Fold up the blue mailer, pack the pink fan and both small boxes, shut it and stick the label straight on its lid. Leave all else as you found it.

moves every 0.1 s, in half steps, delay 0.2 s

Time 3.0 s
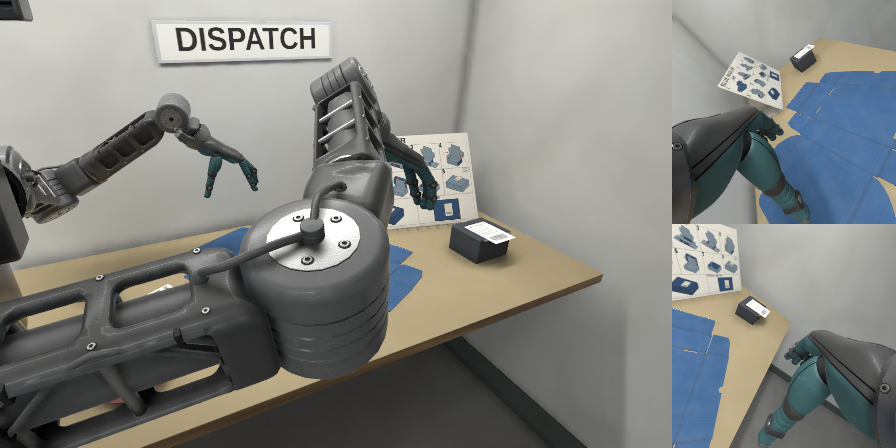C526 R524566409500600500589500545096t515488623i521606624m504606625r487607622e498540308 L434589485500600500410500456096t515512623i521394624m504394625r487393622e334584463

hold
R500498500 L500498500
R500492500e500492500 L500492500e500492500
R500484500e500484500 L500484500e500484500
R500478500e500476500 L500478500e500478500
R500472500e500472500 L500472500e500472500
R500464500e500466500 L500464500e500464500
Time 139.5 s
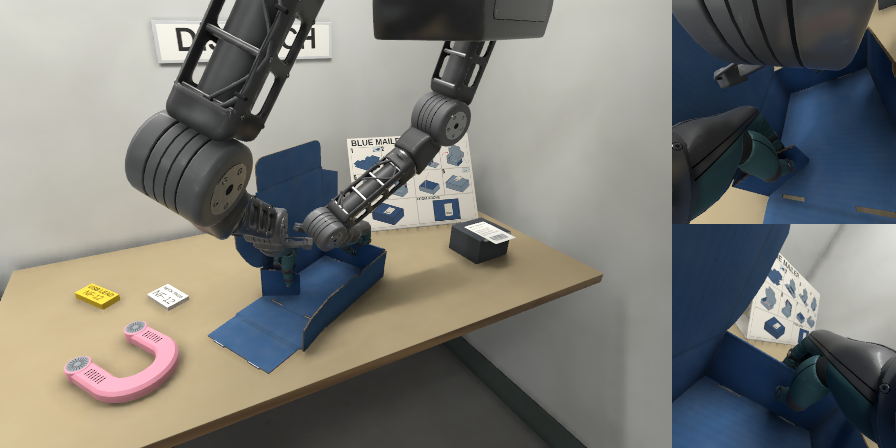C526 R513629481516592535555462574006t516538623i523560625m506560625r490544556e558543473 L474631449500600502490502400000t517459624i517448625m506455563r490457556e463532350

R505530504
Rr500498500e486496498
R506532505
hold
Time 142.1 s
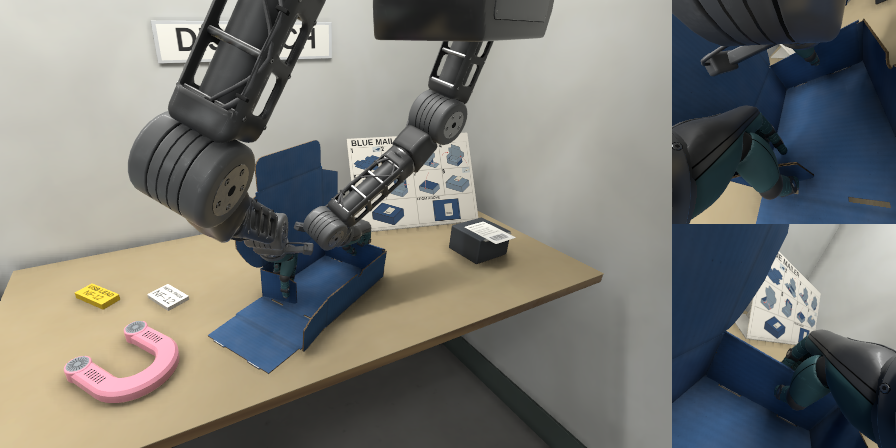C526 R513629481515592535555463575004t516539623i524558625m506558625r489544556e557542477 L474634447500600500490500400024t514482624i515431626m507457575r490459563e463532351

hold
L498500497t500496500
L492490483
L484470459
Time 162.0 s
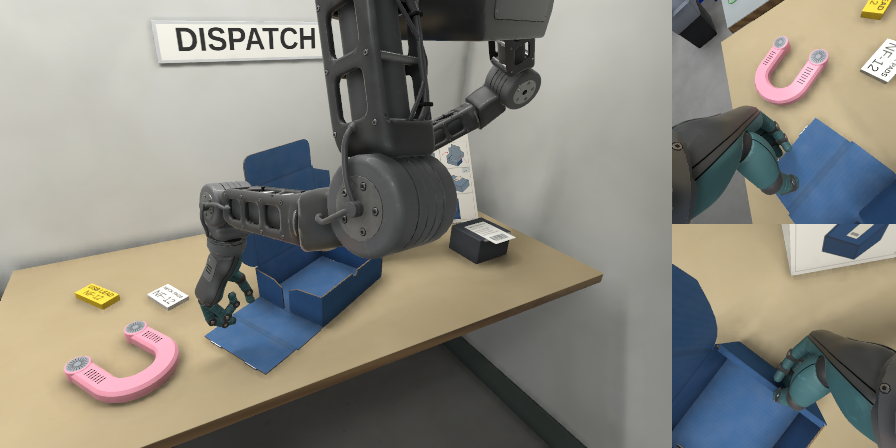C526 R513622484450561439527578556009t515534625i524558625m506559625r490541566e608528509 L453619404536587532566451557031t515478625i524432626m506431625r490460567e514538341

L487524482502478499500t500496500i500502500m500502500e489502498
L487524482500482497500t500494498i500504499m500503499r500500499e491504504
L490526487502484499500t500495500i500503500m500504500e488502501
L490528487502486499500t500495499i500503499m500502499e488502501
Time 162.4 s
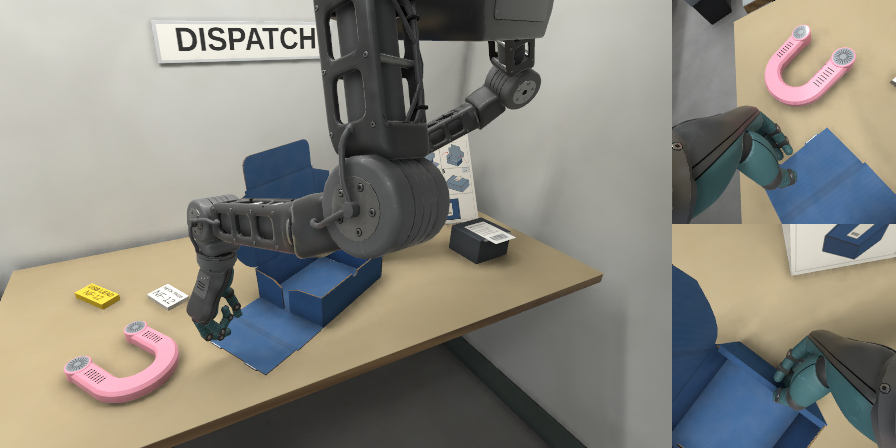C526 R513622484450561439527578557009t515534625i524558625m506559625r490541566e609528509 L449624401532586539555449566020t515471625i524437626m506436625r490460566e513538342

L493530488502490499500t500498500i500504500m500504500e490504507
R510516500 L496534491502494499500t500498500i500502500m500501500
Rt500521492 L497536492t500495498i500503499m500503499r500500499
Rt500522492 L498536494t500496500i500505500m500504500r500500501
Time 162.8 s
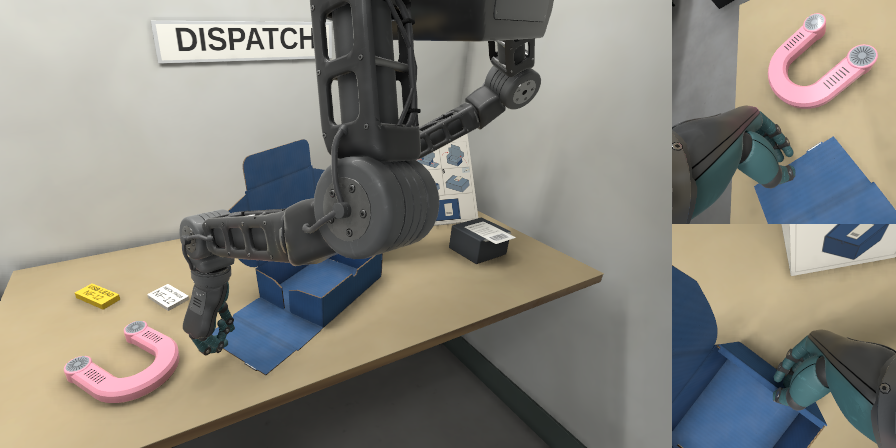C526 R513622484450561439527578556009t515534625i524558625m506559625r490541566e608528509 L448631399530585542549448570011t515466624i524441625m506440625r490460566e511539343

L500530497r500500501
L502520496m500503501
L500510497t500497500i500505500m500504500
Lt500496500m500505500
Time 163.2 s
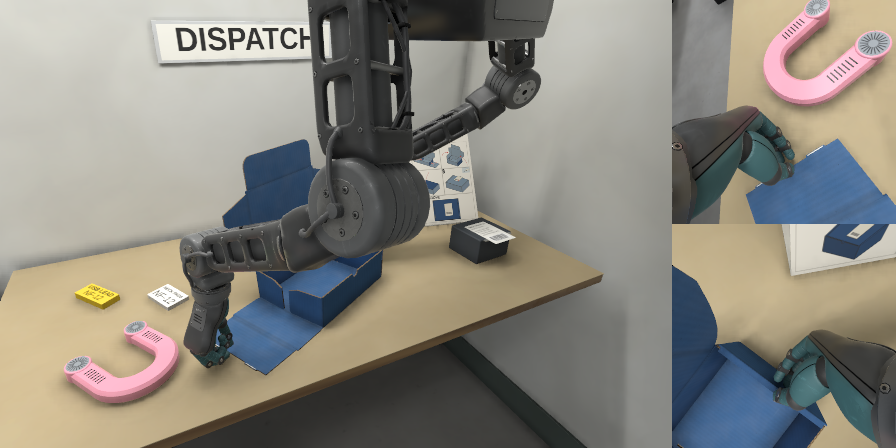C526 R513622484450561439527578556009t515534625i524558625m506559625r490541566e608528509 L447637398530585543549448570003t515463624i524446625m506444625r490460566e509540346

Lm500505500
Lt500496500
Lt500497499i499503499m500501499r500500499
Lt501492497i499505498m500503498r500500497
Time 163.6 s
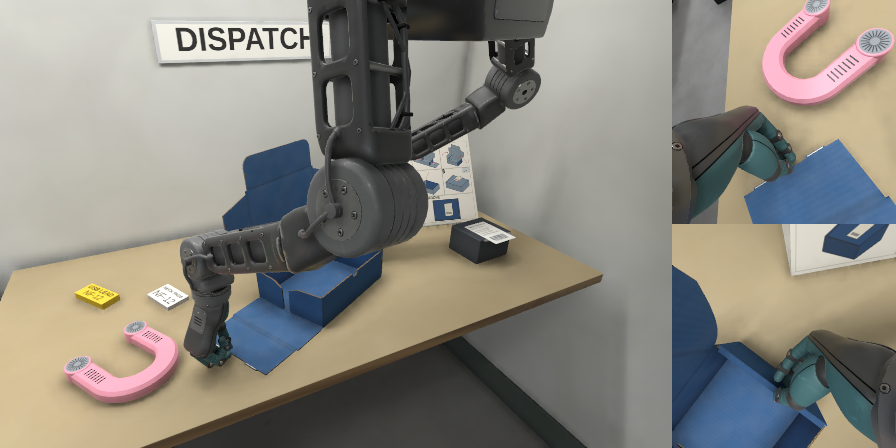C526 R513622484450561439527578556009t515534625i524558625m506559625r490541566e608528509 L447637398530585543549448570000t515459624i524449626m506449626r490460566e509540346

Lt500493497i499504498
L500500497t500497499i499502499m500502499r500500497
Lr500500497
Lm500501500
Lr500499498
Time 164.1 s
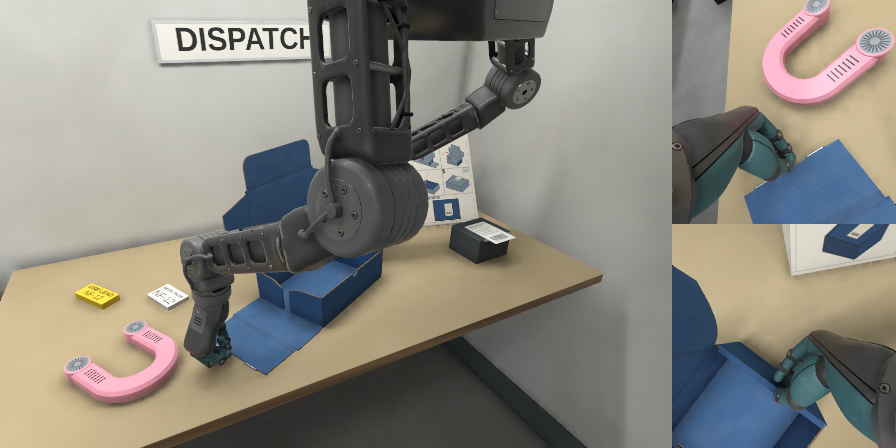C526 R513622484450561439527578556009t515534625i524558625m506559625r490541566e608528509 L447637398530585542549448570000t515458624i524449625m506449625r490460562e509540346

hold
Rt501522491 L502502499
L502508499
L502512499
Rt501522492 L502512499
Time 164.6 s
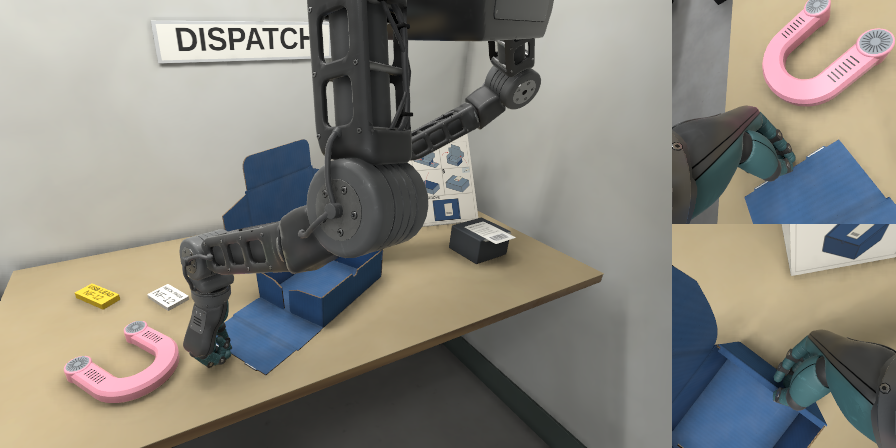C526 R513622484450561439527578556009t515535624i524558625m506559625r490541566e608528509 L447638398530585542549448570000t515458624i523449625m506449625r490459560e509540346

L502512499
L503500500
hold
hold
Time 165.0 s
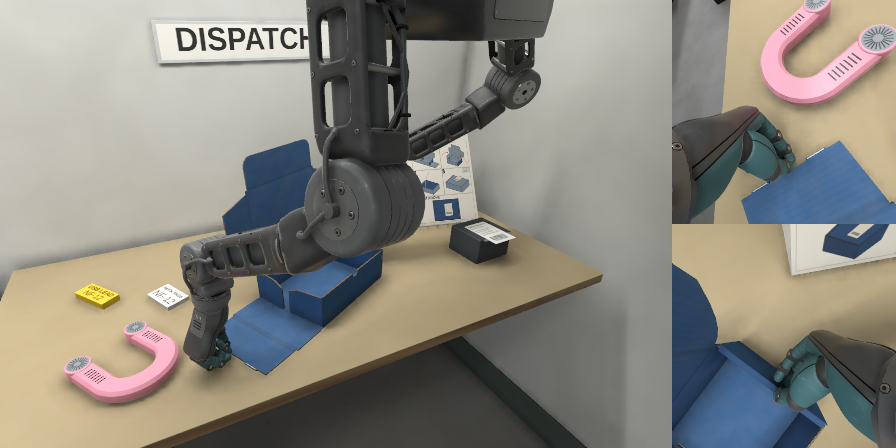C526 R513622483450561439527578556008t515535624i524558625m506559625r490541566e608528509 L446639398530586542549448570000t514459624i523452624m506450625r490459560e508540346

hold
Lt501496499
hold
L504500499
L506500505e498500497
Rt501523492 L511500512e495500496
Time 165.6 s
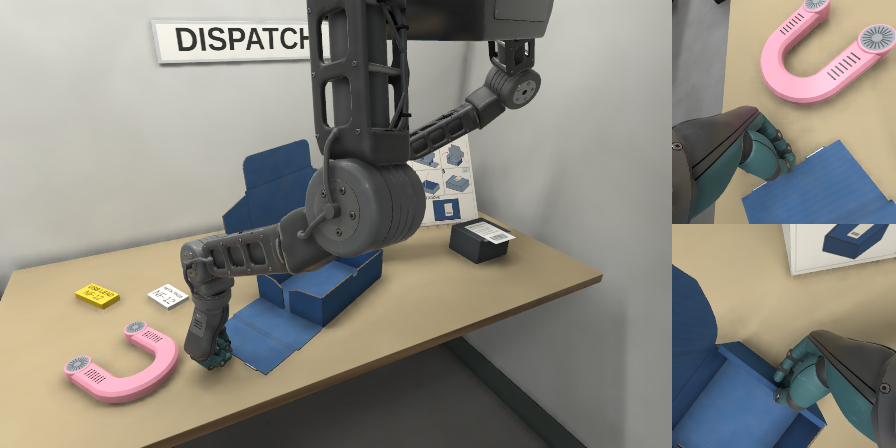C526 R513622484450561439527578556009t515534624i524558625m506559625r490541566e608528509 L447639398530586542549448570000t515458624i523450625m506449625r490459560e509540346

Rt501523493 L512500516e492498496
Rt501522493 L511502514i500503499e492498496
L511502512i500504499e494500499
hold
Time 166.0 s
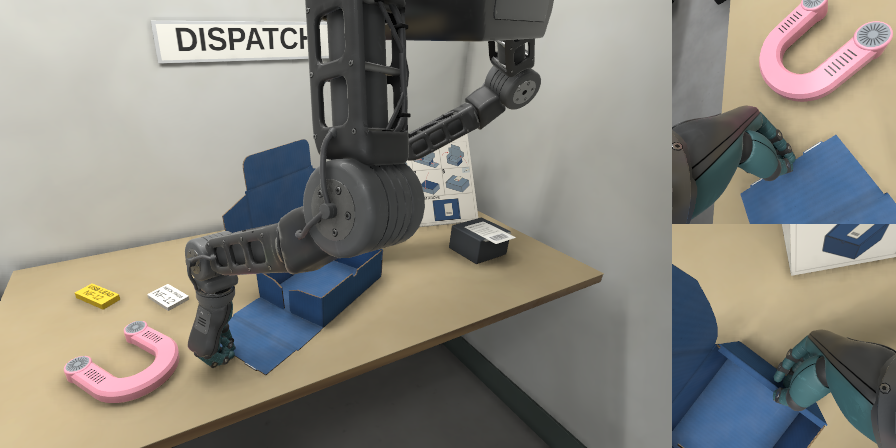C526 R513622483450561439527578556008t515535625i524558625m506559625r490541566e608528510 L448639400530586542549449570000t515458624i523450625m506448626r490459560e507540345

L509504508
hold
R510514500 L509502508
L510500510500498500500
L511496512
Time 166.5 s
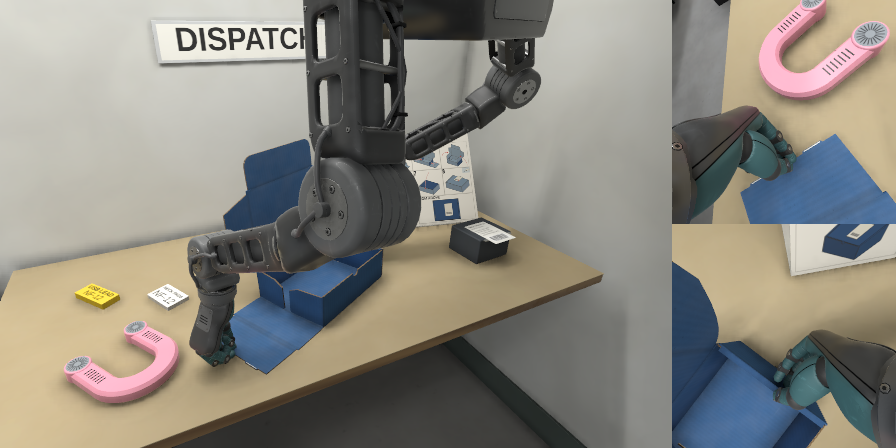C526 R513622484450561439527578556008t515535625i524558625m506559625r490541566e609528510 L449639400529586542549449570000t515458624i524451625m506446626r490459560e507540345

L511492512
R509516498t500520492 L510486510
L510478510503500498500
L511472512505500496500
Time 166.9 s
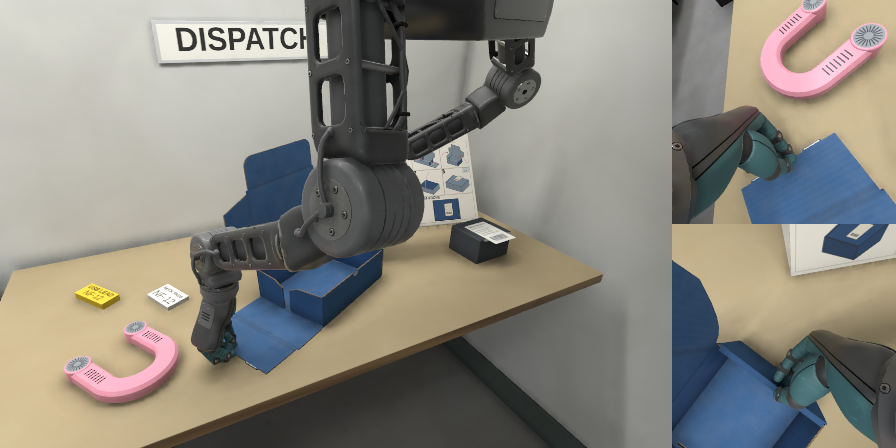C526 R513622484451562439527578557007t515536625i524558625m506559625r490541566e609528510 L449636401529586541549450571000t515458624i524451625m507442628r490459560e508540345

Rt501519493 L512468516506500495500m499509496
L515466519
Rm500499500 L519466525502500499500
L524468532497500502500
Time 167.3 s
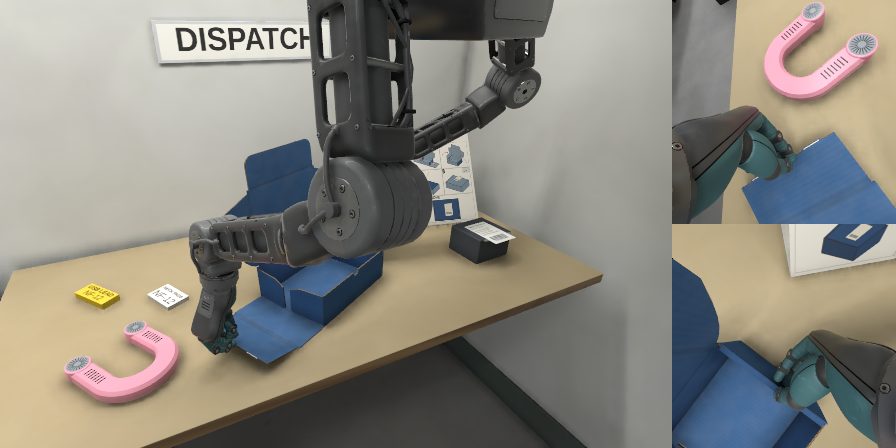C526 R513622484451562439527578557007t515536624i524558625m506559625r490541566e609527510 L450630402530585543548448570000t515458624i524451625m507442628r490459560e510539343

R508514497t501518494 L528472537491500504500i499501499e510504510
L530478540488500507500e496504508
L530482540487500510500e489504508
L531488537487500510500e495506514
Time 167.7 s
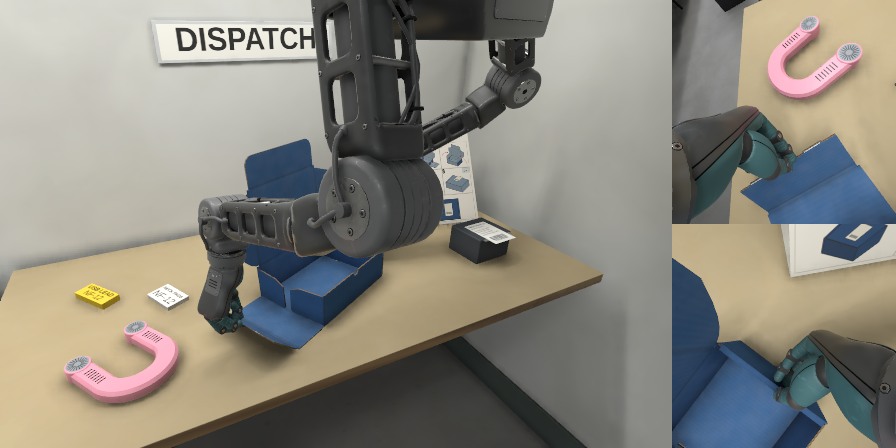C526 R513622484451562439527578557008t515536624i524558625m506559625r490541566e609528510 L454622408526589537551455573000t515458624i524450625m506448625r490459560e511539344

L521496524
Rt501518494
Rt501517494
hold
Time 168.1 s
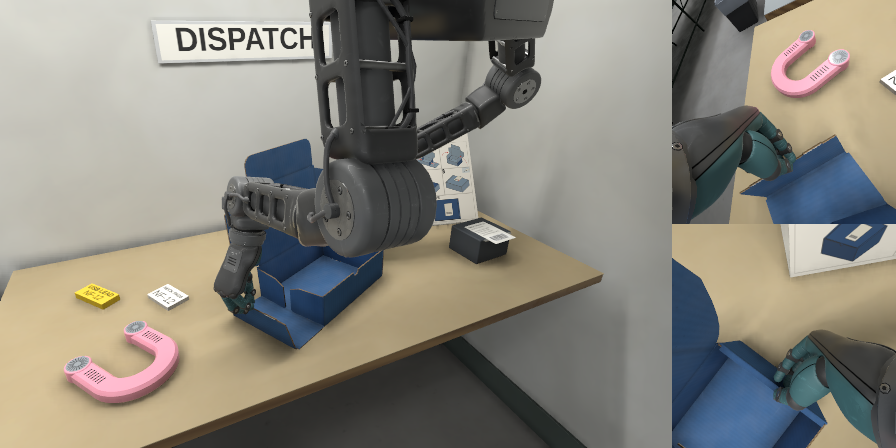C526 R513622484451562439527578557008t515536624i524558625m506559625r490541566e609528510 L457620413522592532553462576000t515458624i524450625m506449625r490459560e511540345

L503504500
Rt501517495m500499500 L498496494508500494500
R506516495 L491490482514500489500
L481492465521500484500
L469500453525500481500
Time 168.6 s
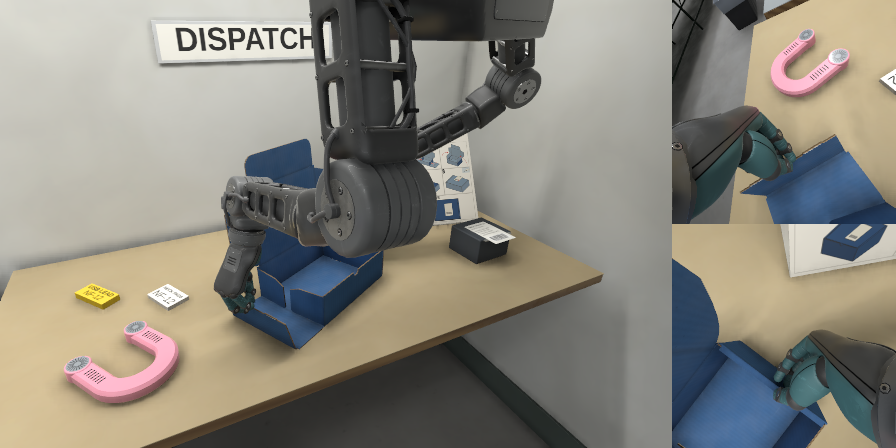C526 R513622484451562439527578557008t515535624i524558625m506558625r490541566e609528510 L457619412525590535551457574000t515458624i524450625m506449625r490459560e511539343

Rt500517494 L466512448530500480500
Rm500501500 L466526448530500480500
L469540453529500485500
L475552461528500491500
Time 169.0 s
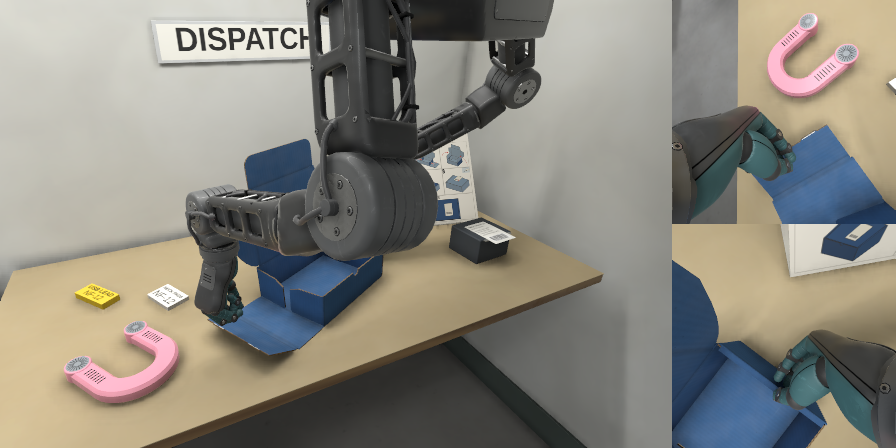C526 R513622484451562439527578557008t515535625i524558625m506558625r490541566e609528510 L451620403536577552544437564000t515458624i524450625m506449625r490459560e507536335

L487564470526502495500
L497566482524502499500
L519552505519500498500
L542532526515500496500
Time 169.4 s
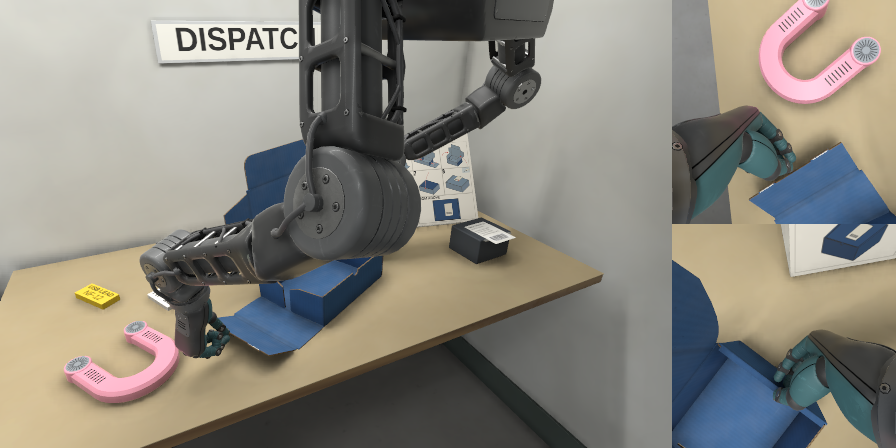C526 R513622484451562439527578557008t515535624i524558625m506559625r490541566e609528510 L447631397542563566540422548000t515458624i524450625m506449625r490459560e503536335

L553516540512500496500
L554506542506502495500
L547498545
Rt501516495 L537490542502500499500t501495498i499503499m500502499
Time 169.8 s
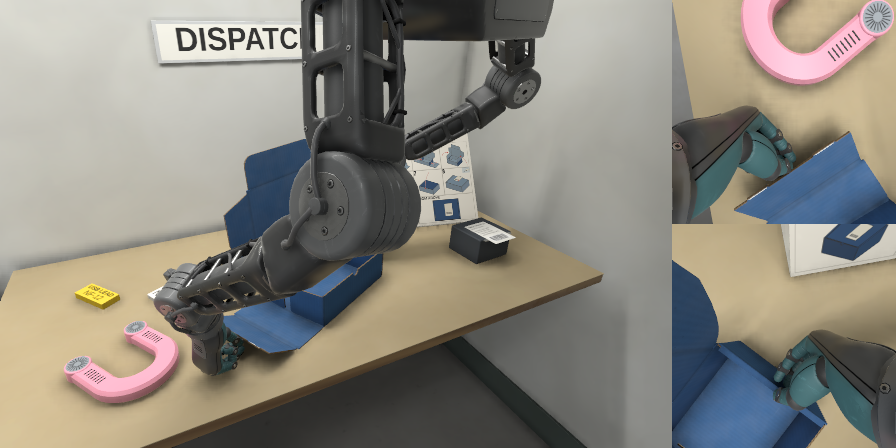C526 R513622484451562439527578557008t515535624i524558625m506559625r490541566e609528510 L455637403543554572538417540000t515458624i524450625m506449625r490459560e507537339

L526472531t501494498r500499499e518496494
L519456521t501497499i499502499m500501499r500500499
R508514497 L518452524t501494498i498505498m500504498r500501500
Rt500516495 L522456529t501490496i498506498m499506497r500500501
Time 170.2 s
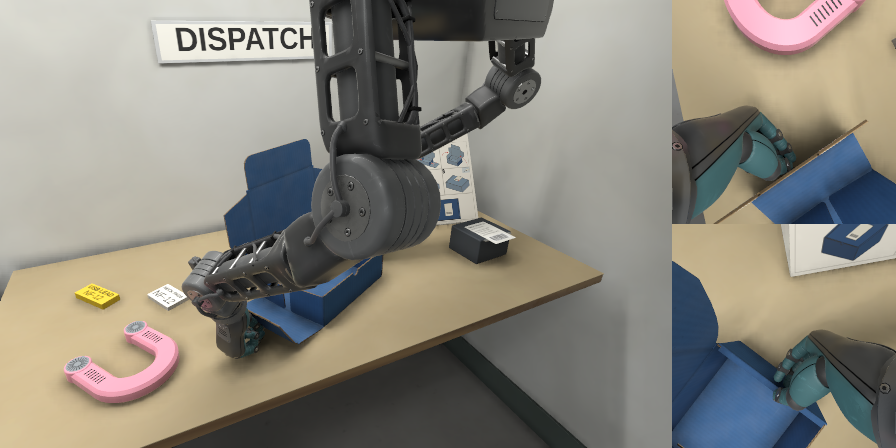C526 R513622484451562439527578557009t515535625i524558625m506559625r490541566e609528510 L461633410544553573538416539000t515456623i524449625m506449625r490458560e512537338

L524462532t501495498i499503499m500503498r500500502
R508516497 L527470535498500501500t500505500i500495500m500496500r500501504
L527478535t500510501i501492500m500492500r500501505
L525484533496500501500t500511502i500492501m500492501r500501504
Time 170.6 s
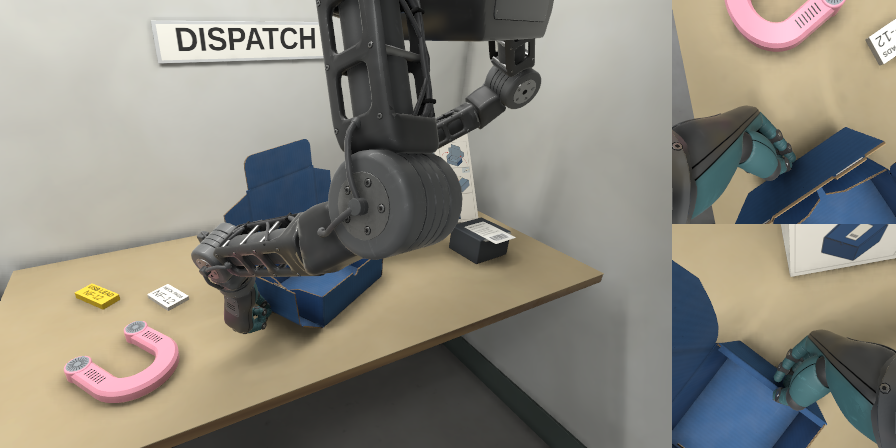C526 R513622484451562439527578557009t515535625i524558625m506559625r490541566e609528510 L465623416544553572538416539000t515456623i524449625m506448625r490459561e517536338

L524488535494500502500t500514502i500492500m500493500e501502504
L523490533t500514501i499493500m500493500e489500496
L521494527497500502500t500513501e494502502
L521498527t500513500i500494500m500494500e503504510
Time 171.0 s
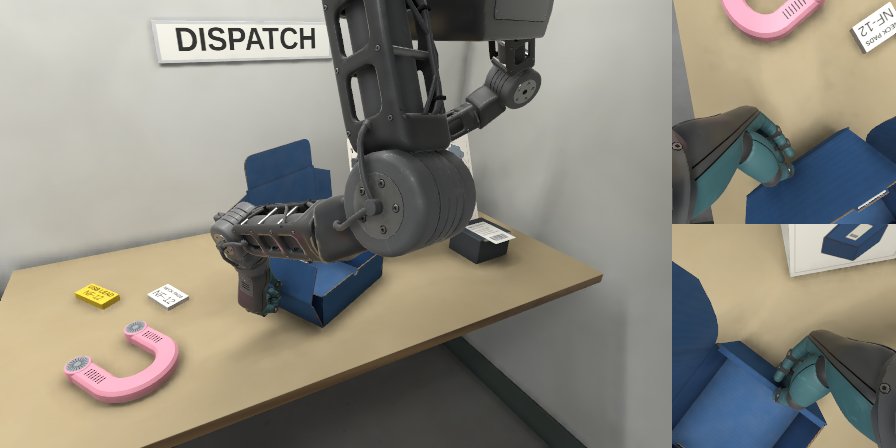C526 R513622484451562439527578557009t515534625i524558625m506559625r490541566e609528510 L471620425543556571539418542016t515469624i524438625m506438625r490460566e517536339

L519502525e500504510
Rt499517494 L516504521t500509500i500495500m500495500e494504505
L513504518498500501500e492504503
L513504518494498505500t501505500i500496500m500497500e496504508
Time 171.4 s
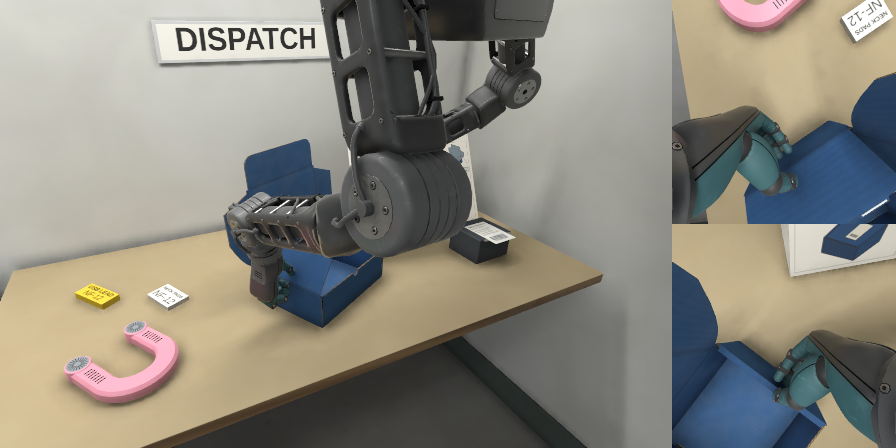C526 R513622484451562439527578557009t515534625i524558625m506559625r490541566e609528510 L475620430542557570540419543032t515480624i524433625m506432625r490460566e517537340

L512502513481498512500t501502500i500498500e498506511
L513500510473498518500t501502500i500497500m500497500e492508513
Rt500518494 L509500508470496520500t500501500e488508517
L508502507469496521500i500497500m500497500e484510522
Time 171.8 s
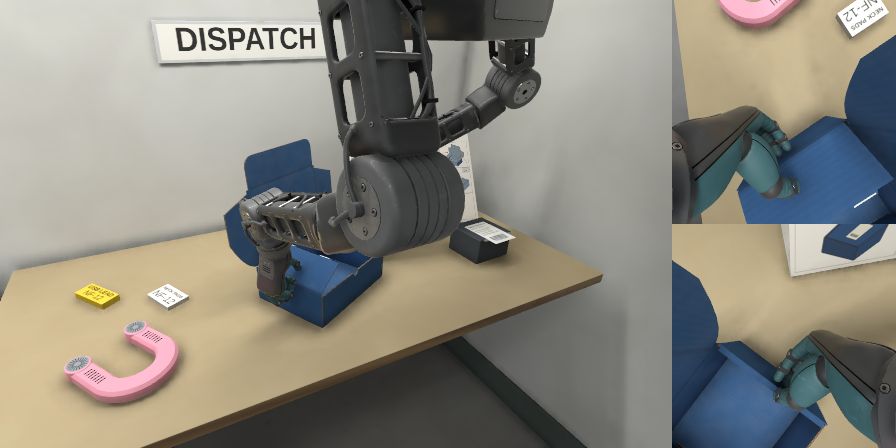C526 R513622484451562439527578557009t515534624i524558625m506559625r490541566e609528510 L477620433538566565544425550041t515484624i524429625m506429625r490460566e516538342

L508502507468496524500e481514527
L508502507470496523500i500498500e476514528
L505502504477496515500t500499501m500499500e483512528
L501502502483498511500
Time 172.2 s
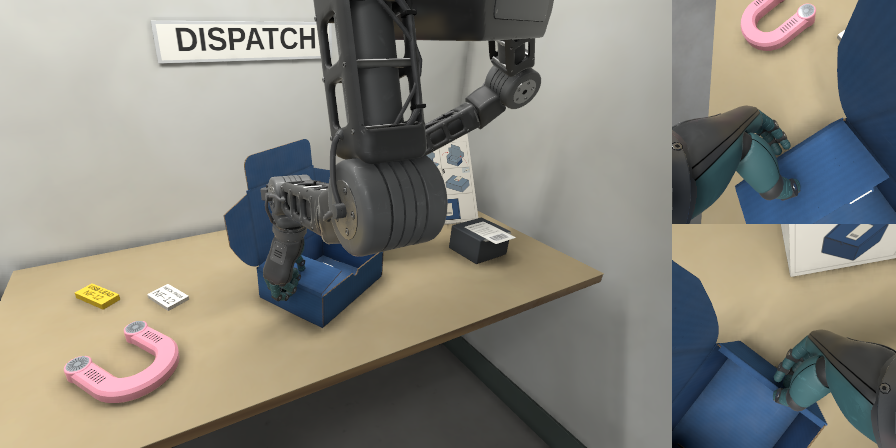C526 R513622484451562439527578557009t515534624i524558625m506559625r490541566e609528510 L478621434524583550553446566044t515485624i524425625m506425625r490460566e511540347

L502504499t501498501
L502504499497500502500t501498500
Lt501498500
Lt501497500
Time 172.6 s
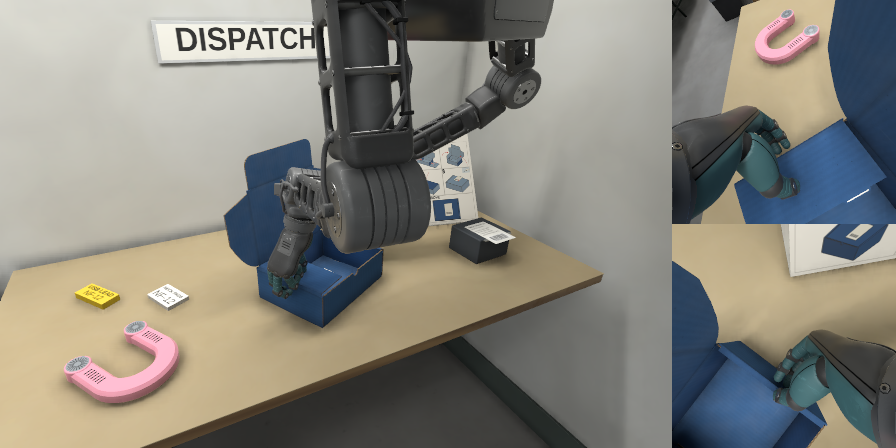C526 R513622484451562439527578557009t515534624i524558625m506559625r490541566e609528510 L478621434518589541555456571044t515484625i524425625m506425625r490460566e511541350

L500502497497498502500
L499500496490498507500e483504508
L499502496483498511500t501497500e472506516
Rt500519494 L502514499475496517500
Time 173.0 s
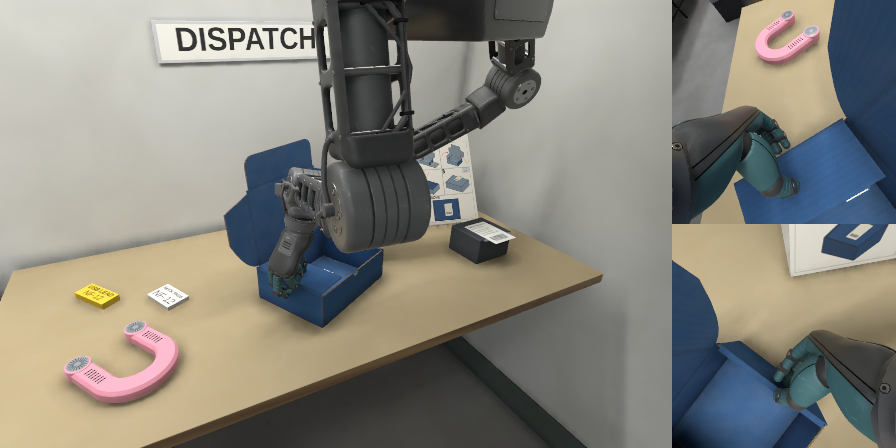C526 R513622484451562439527578557009t515534624i524558625m506559625r490541566e609528510 L478621434517590540555457572044t515483625i524425625m506425625r490460566e510541350

L505524504469496521500t502496500
L505528504467496523500
L499528496467496523500
L492526483470496520500t501498500
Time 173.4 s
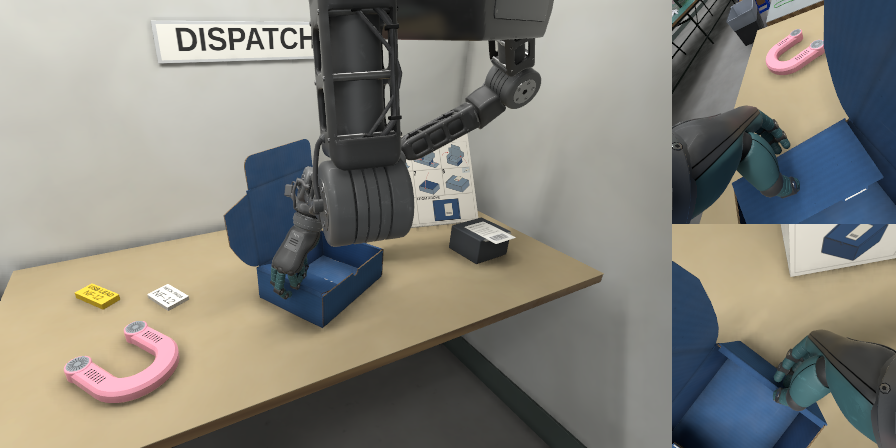C526 R513622484450562439527578557009t515534625i524558625m506559625r490541566e609528509 L478625434502598520558482580041t515481625i524425625m506425625r490460566e509544361

L485522474476496518500t500499499e487504532
Rt500519494 L483518471484498512500
L484514469489498506500
Lt501492499
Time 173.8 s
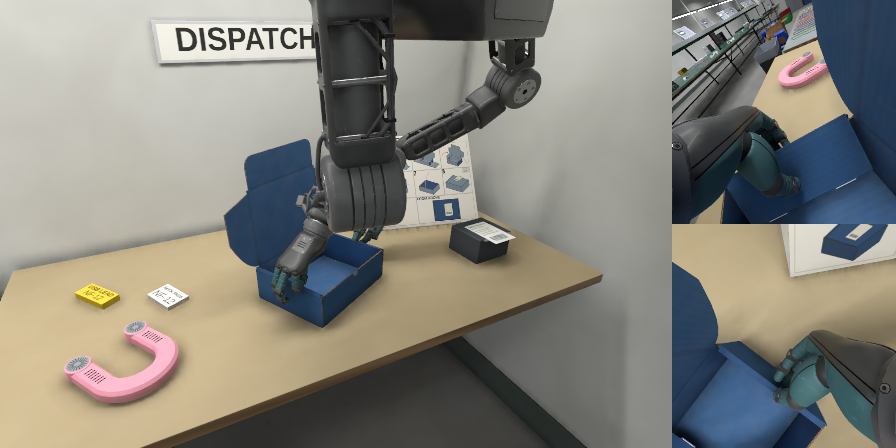C526 R513622484451562439527578557009t515534625i524558625m506559625r490541566e609528509 L476628432490599505557502582046t515485625i524425625m506425625r490460563e507545368

Lt500490499r500500504
L495506486t500487499r500500503
R506516495 L495506486497500502500t500486499
Lt500485499r500499500
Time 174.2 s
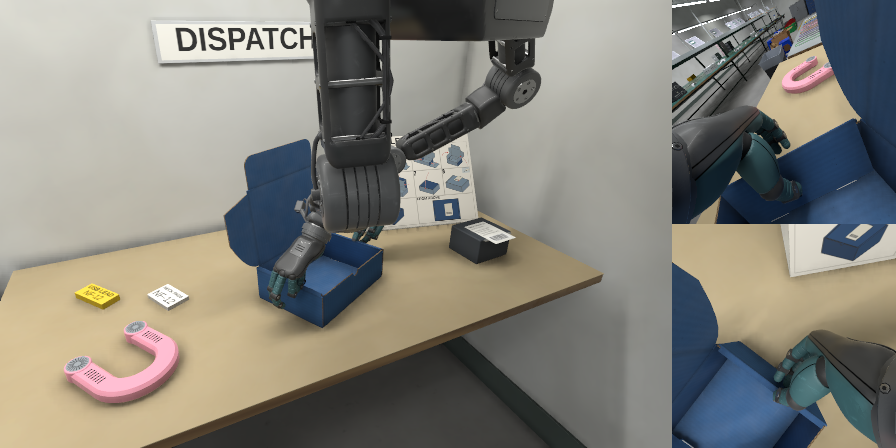C526 R513622484451562439527578557009t515534625i524558625m506559625r490541566e609528509 L475629430489599503556504582049t516489624i524425625m506425625r490460566e507545368

Lt500483499r500500499
Rt501520493 L496504488t500493500i500501500
L497504490t500487499i500506499m500505499r500500498
Rt501521493 L501504494499500498500t501477496i499511498m500510498r500500497
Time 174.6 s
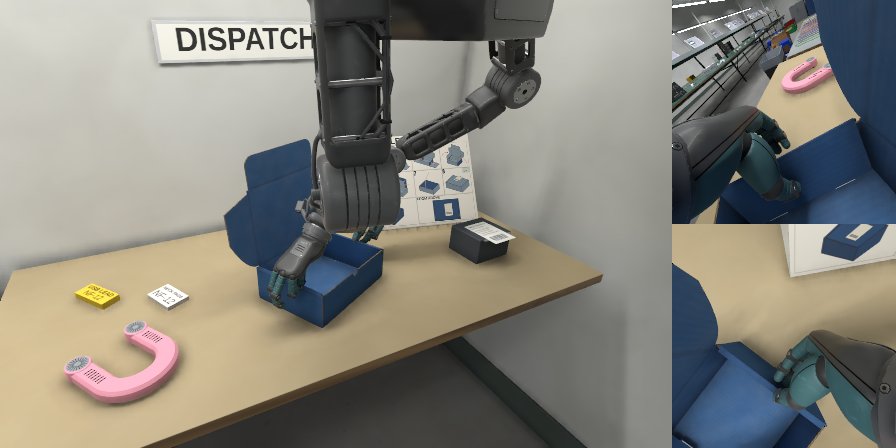C526 R513622484451562439527578557010t515534625i524558625m506559625r490541566e608528509 L475629430489599503557504582048t515487624i524425625m506425625r490460567e507545369

L504504499t502465492i499515497m499514496r500500497
L506504501500498500500r500500497
L506502505500498500500t502467491i499506498m500506498r500500497
L508500507500498500500t502472492i500501499m500501499r500500498
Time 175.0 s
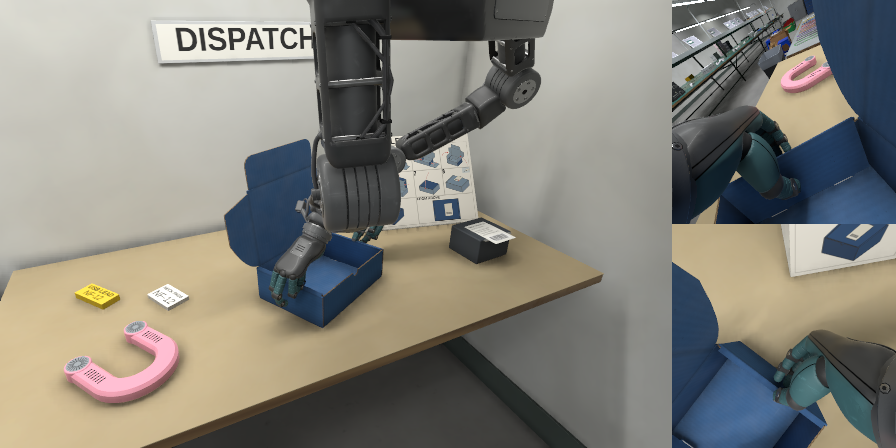C526 R513622484451562439527578557009t515534625i524558625m506559625r490541566e608528510 L476629430490599503557503582029t515482624i523438623m506437622r490458565e507545369

L508498511t502473492r500500497
L510500510t502475492m500499500r500500497
L507500510500496503500t503470491i499507500m500507500r500500497
R508516494 Lt502474492i499506500m500506500
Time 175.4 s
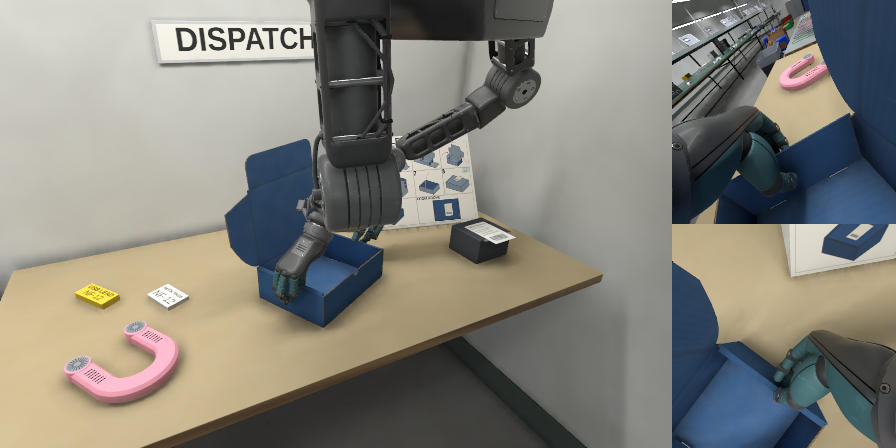C526 R513622484450562439527578557008t515535624i524558625m506559625r490541566e609528510 L477629432491600504558501582020t515475623i523441622m506439620r489452564e508545369

Rm500499500 Lt502477493m500505500
Lt500500501i502488503m501489504r502510502
Rt501518494 Lt500498501i502490504m501497505
Li502492503
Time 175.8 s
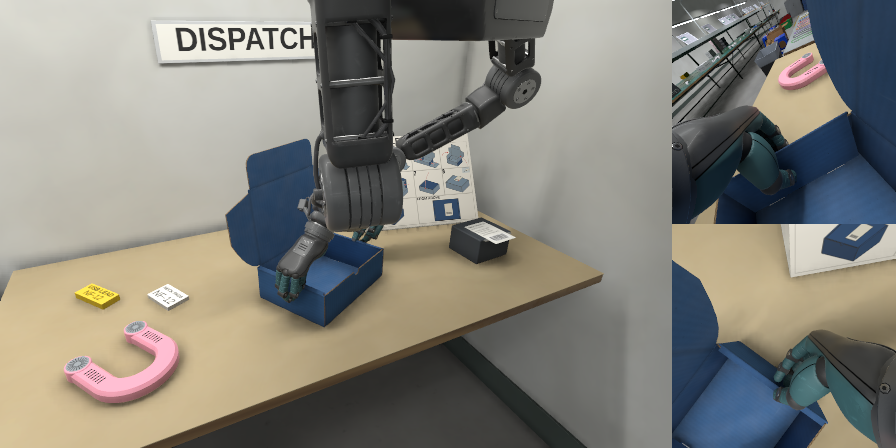C526 R513622484450562439527578557008t515536624i524558625m506559626r490541566e609528510 L477629432492599505558501581013t515473624i522445622m506445621r489451564e508545369

Lm500503501r500504499
R509514496 Lm500506500
Lm500506500
Rm500498499 Lm500506500
